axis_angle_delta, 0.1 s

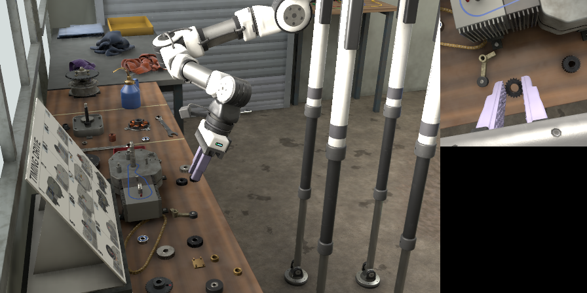R 516 375 84, 42 10 -90, 22 -98 0, 22. Base. Camera 491 1485 690, -3 -90 -43, -100 3 0

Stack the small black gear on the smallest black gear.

position: 2.0 -5.3 0.4; rotation: -0.11 0.01 -0.99 5.1; gripper: 0.1
base: 0.0 0.0 0.0
